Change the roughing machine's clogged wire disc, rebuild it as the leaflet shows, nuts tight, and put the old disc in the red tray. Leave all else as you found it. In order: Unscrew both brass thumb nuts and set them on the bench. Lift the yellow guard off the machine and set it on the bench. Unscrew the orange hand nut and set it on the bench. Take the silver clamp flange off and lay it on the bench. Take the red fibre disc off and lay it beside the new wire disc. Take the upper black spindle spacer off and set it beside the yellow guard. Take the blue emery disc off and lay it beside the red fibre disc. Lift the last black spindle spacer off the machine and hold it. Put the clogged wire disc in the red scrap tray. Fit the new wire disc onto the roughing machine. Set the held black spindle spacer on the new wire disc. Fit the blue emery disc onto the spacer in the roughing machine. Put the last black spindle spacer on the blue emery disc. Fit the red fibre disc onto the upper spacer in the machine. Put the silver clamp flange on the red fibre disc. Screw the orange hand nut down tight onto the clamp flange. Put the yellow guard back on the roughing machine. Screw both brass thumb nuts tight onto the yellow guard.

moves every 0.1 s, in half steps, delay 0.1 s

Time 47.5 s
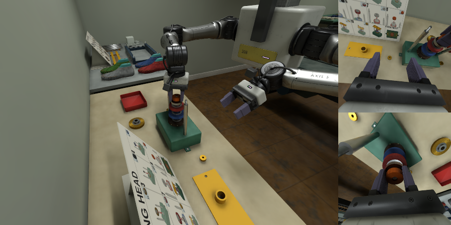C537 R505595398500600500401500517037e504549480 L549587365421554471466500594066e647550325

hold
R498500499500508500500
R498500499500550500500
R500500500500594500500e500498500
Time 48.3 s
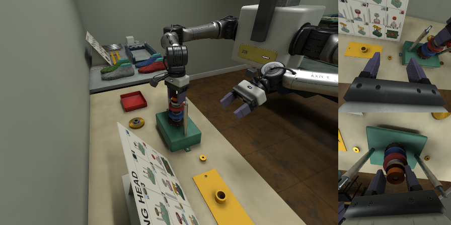C537 R505595398500600500454500589048e504549479 L549587365421554471466500594066e647550325

R500500500500620500500
R500500500500618500500e500500500
R500500500500618500500
R500500500500620500500e499494502
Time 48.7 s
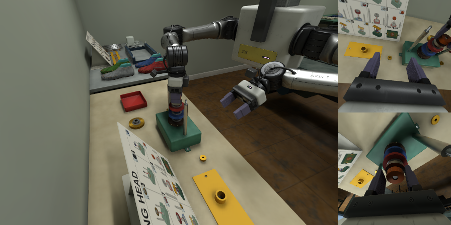C537 R505595398500600500540500592048e504549480 L549587365421554471466500594066e647550325

R500500500500620500500
R500500500500618500500
R500502500500618500500
R500500500500620500500e500498500
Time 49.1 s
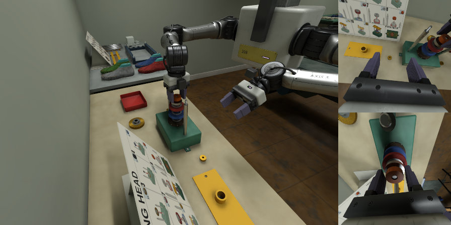C537 R505595398500600500593500536048e504549480 L549587365421554471466500594066e647550325

R500498500500618500500
R500498500500618500500
R500502500500620500500e500500500
R500502500500620500500
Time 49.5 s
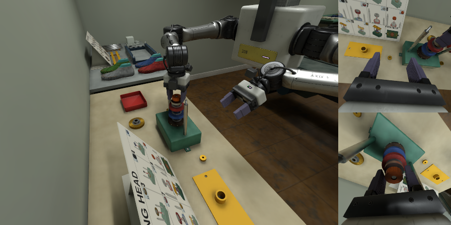C537 R505595398500600500587500450048e504550479 L549587365421554471466500594066e647550325

R500500500500618500500
R500498500500618500500e499496502
R500500500500620500500
R500500500500610500460
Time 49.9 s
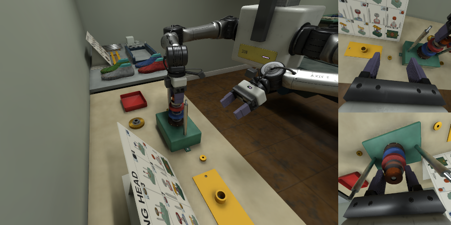C537 R505595398500600500504500400048e504549479 L549587365421554471466500594066e647550325

R500500500500568500460
R500500500500524500460
hold
R500500500500500500460
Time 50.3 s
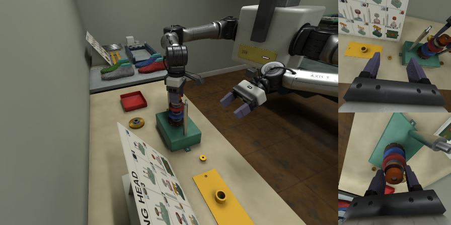C537 R505595398500600500463500407045e504550479 L549587365421554471466500594066e647550325

R498500499499500502463
hold
hold
R499500497498450499500
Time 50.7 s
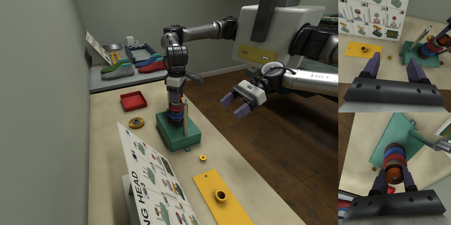C537 R505595398500600501463501407036e504550479 L549587365421554471466500594066e647550325

R499500497498400499500e500498500
R499500497497382501500
R499500497498380499500
R499500497498380499500e499496502
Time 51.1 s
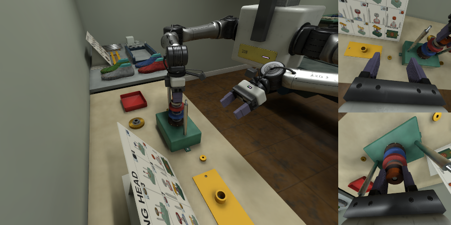C537 R505595398500600501530501405036e504550480 L549587365421554471466500594066e647550325

R499500495498378499500
R499500495498378499500
R500500496498378499500
R500500496498378499500e499496497
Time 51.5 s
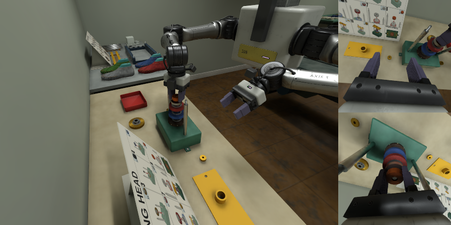C537 R505595398499600500593501464036e504550480 L549587365421554471466500594066e647550325

R501500494499378497500
R501500494501380498500
R501500494501380498500
R503500495501378498500e501498498
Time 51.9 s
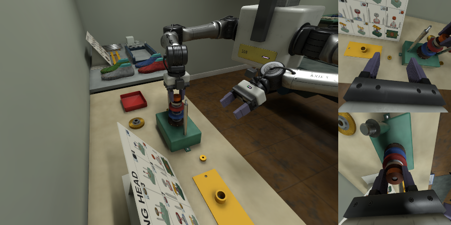C537 R505595398499600500587501550036e503549480 L549587365421554471466500594066e647550325

R503500495501378498500
R503500495501378498500
R505500496501378498500e501496498
R505500496501378498500
